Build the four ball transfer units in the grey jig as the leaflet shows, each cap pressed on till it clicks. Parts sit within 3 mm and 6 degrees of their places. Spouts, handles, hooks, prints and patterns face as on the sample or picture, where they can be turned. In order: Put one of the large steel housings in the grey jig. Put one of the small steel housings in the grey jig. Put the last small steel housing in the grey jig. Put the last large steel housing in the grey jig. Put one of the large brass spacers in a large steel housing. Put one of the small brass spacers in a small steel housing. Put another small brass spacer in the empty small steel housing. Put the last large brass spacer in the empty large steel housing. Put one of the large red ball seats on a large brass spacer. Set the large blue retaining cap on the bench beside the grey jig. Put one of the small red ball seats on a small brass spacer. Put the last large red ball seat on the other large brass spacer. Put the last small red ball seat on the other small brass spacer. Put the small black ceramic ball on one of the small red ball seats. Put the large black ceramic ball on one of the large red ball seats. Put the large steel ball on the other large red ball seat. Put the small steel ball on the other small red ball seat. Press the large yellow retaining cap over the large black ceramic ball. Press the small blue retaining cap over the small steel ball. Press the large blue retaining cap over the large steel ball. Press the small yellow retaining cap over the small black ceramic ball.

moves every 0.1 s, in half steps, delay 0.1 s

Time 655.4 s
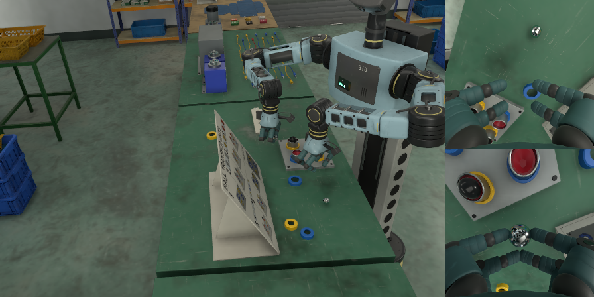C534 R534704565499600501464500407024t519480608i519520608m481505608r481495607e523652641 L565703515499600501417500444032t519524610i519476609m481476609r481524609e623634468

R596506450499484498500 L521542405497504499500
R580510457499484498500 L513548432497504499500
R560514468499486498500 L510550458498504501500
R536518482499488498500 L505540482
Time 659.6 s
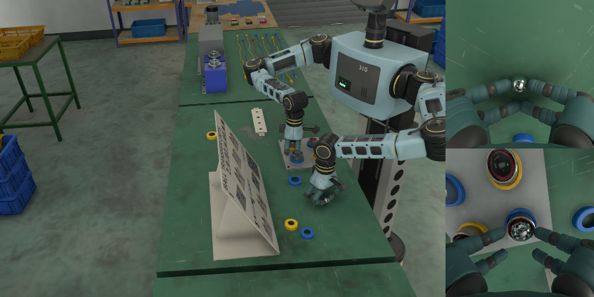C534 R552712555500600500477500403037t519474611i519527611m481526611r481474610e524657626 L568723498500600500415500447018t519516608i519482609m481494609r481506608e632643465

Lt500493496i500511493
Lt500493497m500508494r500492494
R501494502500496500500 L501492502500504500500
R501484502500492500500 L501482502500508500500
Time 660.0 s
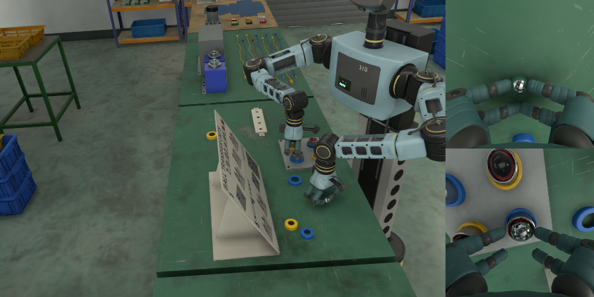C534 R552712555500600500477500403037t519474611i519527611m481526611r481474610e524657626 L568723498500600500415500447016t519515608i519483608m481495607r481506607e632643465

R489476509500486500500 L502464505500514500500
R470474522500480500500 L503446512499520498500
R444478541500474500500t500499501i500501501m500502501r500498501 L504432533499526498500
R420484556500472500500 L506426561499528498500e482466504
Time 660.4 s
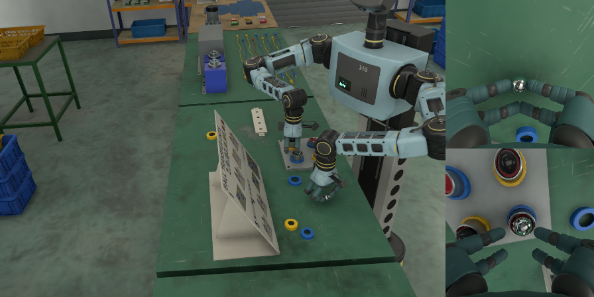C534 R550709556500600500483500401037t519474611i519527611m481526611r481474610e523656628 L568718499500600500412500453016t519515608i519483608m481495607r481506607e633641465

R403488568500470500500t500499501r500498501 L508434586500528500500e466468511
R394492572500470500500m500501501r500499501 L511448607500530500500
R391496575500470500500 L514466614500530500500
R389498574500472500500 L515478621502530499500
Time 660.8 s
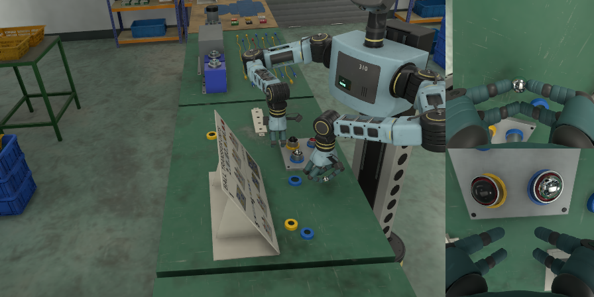C534 R536707566500600500500500400039t519473612i519527612m481527612r481473611e523652642 L569707511500600500405500468016t519515608i519483608m481495607r481506607e629636466

R389498574500472500500e514480575 L516488622502528499500
R391500574501472502500e515482561 L517494624502528499500
R391500574501470502500e514484551 L517498624502528499500
R391500574501470502500e514486546 L516498622502530499500
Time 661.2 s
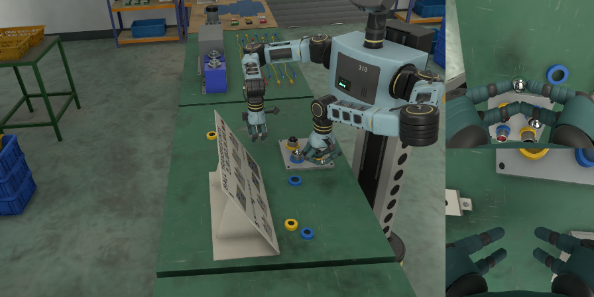C534 R517707578501600500517499401039t519472612i519527612m481528612r481472612e525650655 L571705531500600500401500484016t519515608i519483608m481495607r481506607e617635471

R391500574501470502500 L516500622502530499500
R391500574501472502500 L516500622500530500500
R392504573501470502500 L516502622500528500500
R392508573501470502500 L514502623503528501500e422502590
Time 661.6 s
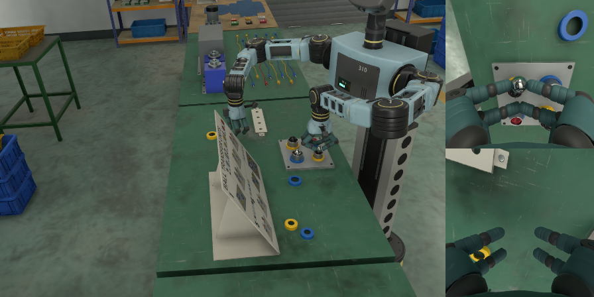C534 R498707591501600500533499406039t519472612i519527612m481528612r481472612e527648662 L574705551501600499400501501016t519515608i519483608m481495607r481506607e602635482

R397514568501470502500 L515504621503528501500
R405522563501472502500 L516508613503530501500
R425530552501472502500 L513512597503530501500
R448538535501470502500 L510518576503530501500
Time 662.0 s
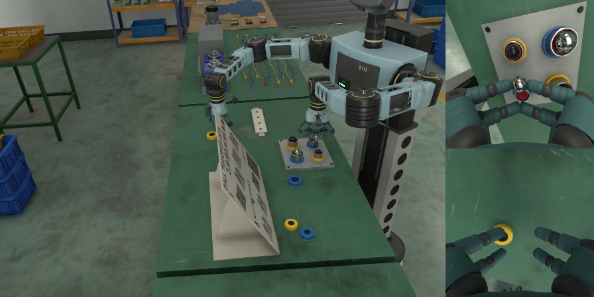C534 R479710604501600500550499414039t519472612i519527612m481528612r481472612e528648662 L576706574501600499402501520016t519515608i519483608m481495607r481506607e587636502

R470536520501472502500 L508520551503526501500
R488530508501478502500 L506520528502520499500
R498520501501486502500 L505516511500512500500
hold
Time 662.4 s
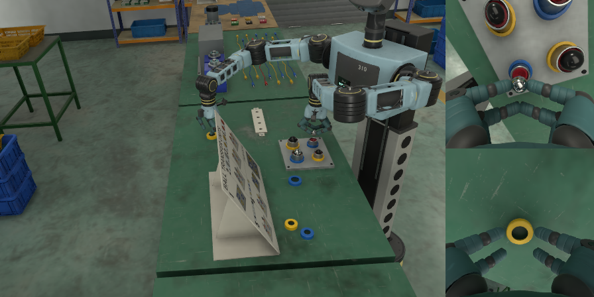C534 R473715608501600500562499421039t519472612i519527612m481528612r481472612e527650661 L577709582501600500406501533016t519515608i519483608m481495607r481506607e584638508

R504506498 L502504499501502502500
hold
hold
hold
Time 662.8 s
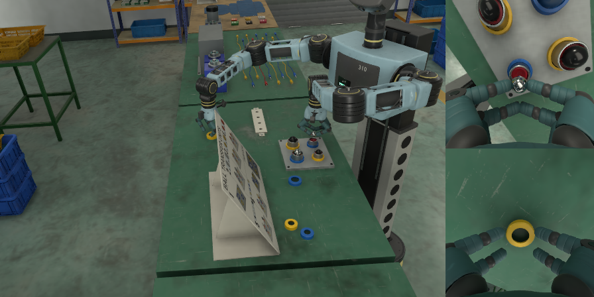C534 R473717608501600500564500423039t519472612i519527612m481528612r481472612e527650660 L577710582500600500406500535016t519515608i519483608m481495607r481506607e584638508

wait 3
R503496497 L504500498
R505496496
hold
R504498498
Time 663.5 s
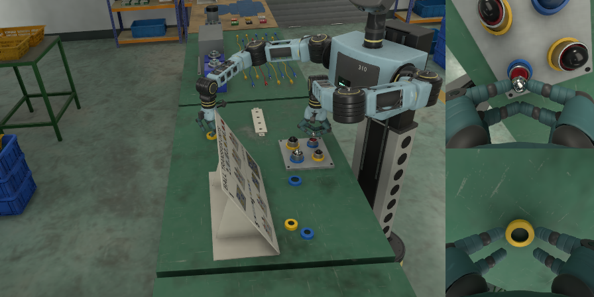C534 R473717607501600500564500423039t519472612i519527612m481528612r481472612e527650660 L577710582500600500406500535016t519515608i519483608m481495607r481506607e584638508

L504498498
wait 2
R504508500499500503500 L502506499t500492495i500513491m500510492r500490492
R505516502 L502512499i500514490r500489492
R506526504 L502516499m500511491
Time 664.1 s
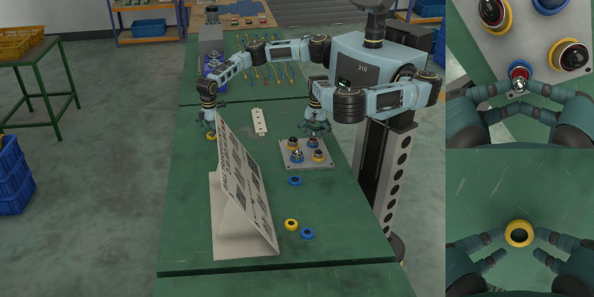C534 R473718607500600500564500423039t519472612i519527612m481528612r481472612e527650660 L577710582500600500406500535016t519515608i519483608m481495607r481506607e584638508

R503528503t500503498i500497498m500497498r500503498 L502514499t500494496i500511493m500508494r500492494
R503524501 L502512499t500498499i500504498m500503498r500497498
R504516498t500503498i500497498m500497498r500503498 L502510499t500501500i500499500m500499500r500501500
Rt500503498i500497498m500497498r500503498 Lt500503500i500497500m500497500r500503500
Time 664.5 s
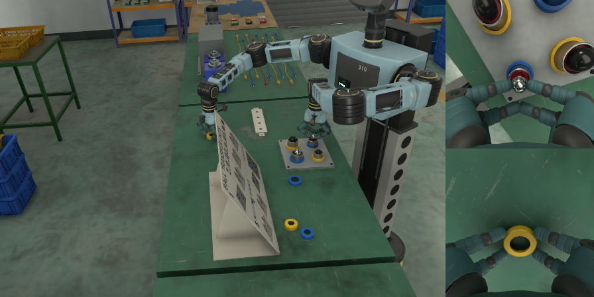C534 R474722608500600500564500423034t519475610i519525610m481526611r481474610e528652661 L577713582500600500406500535017t519516609i519483609m481494608r481506608e584640508

R504502498t500503499i500497499m500497499r500503499 Lt500505500i500495500m500495500r500505500
Rt500500499i500499500m500500499r500500499 Lt500509501i500491502m500484500r500515500
Rt500503498i500494497m500494497r500506497 Lt500506501i500494501m500485501r500515501
Rt500507496i500488493m500488494r500512494 Lt500503500i500498500m500488501
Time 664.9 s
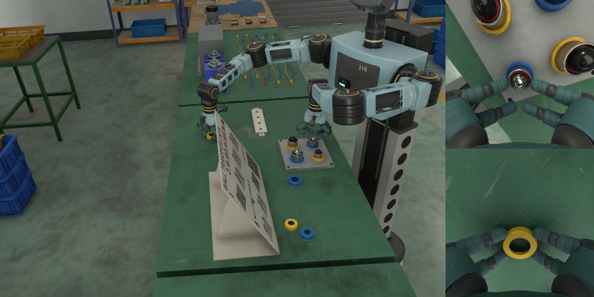C534 R474723608500600500564500423032t519476609i519524609m481525610r481475609e528652660 L577713582500600500406500535031t519523609i519476610m481485608r481515608e584640508

Rt500510495i500485491m500485492r500515492 Lr500506501
hold
hold
R503486501 L504488498500496500500m500499500
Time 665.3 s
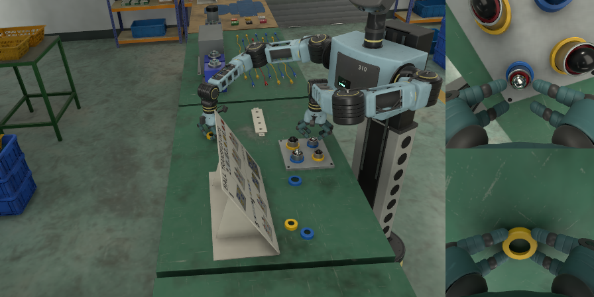C534 R474723608500600500564500423027t519478608i519522608m481522609r481477609e528652660 L577713582500600500406500535033t519524609i519476609m481477609r481523609e584640508

R504474500 L502478495501490502500
R508452499t500507496 L499466478501482502500
R515436493 L494462457501476502500m500499500r500501500
R535420486 L486464425500474500500
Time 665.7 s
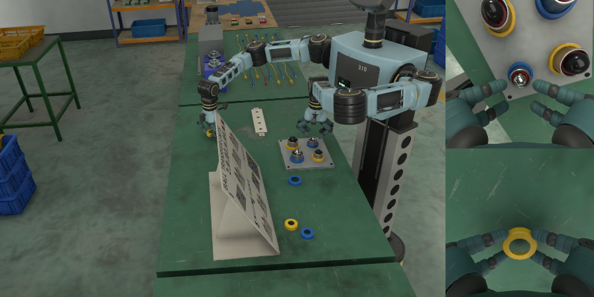C534 R474719608499600499564500423027t519478608i519522608m481522609r481477609e528651661 L577710580500600500404500529032t519524609i519476609m481476609r481523609e585639507

R558412478 L479472400500472500500
R586422468e511472528 L475482382500472500500
R605436461 L475488373498470501500
R619458457 L475494371497470499500
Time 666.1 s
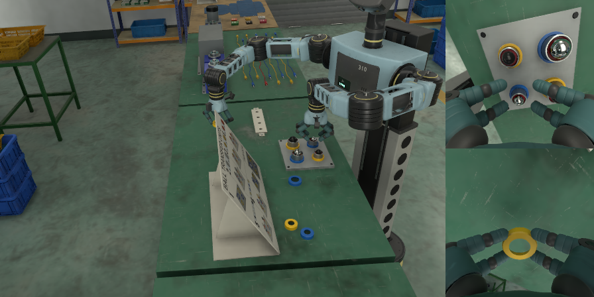C534 R484705604499600499564500423027t519478608i519522608m481522609r481477609e529647665 L573705564499600501401499514032t519524609i519476609m481476609r481524609e592636494

R627474456 L475496371497470499500
R629486455501500497500 L473498372499470498500
R631494454 L472498370498470501500
R630498452 L472500370498470501500
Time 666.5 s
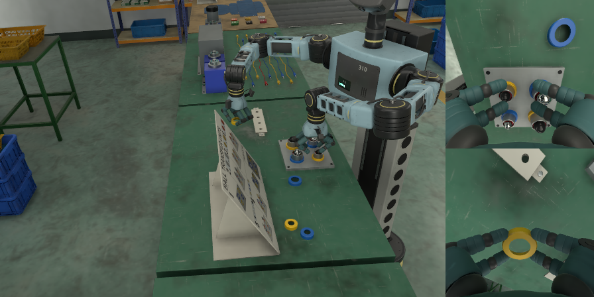C534 R504701596498600500564501423027t519478608i519522608m481522609r481477609e531645668 L568705543500600501400500496032t519524609i519476609m481476609r481524609e605635479

R630500452 L474500369498472501500
R630500452e483504468 L474500369498472501500
R630500452 L472498370498472501500
R630502452 L472498370498470501500
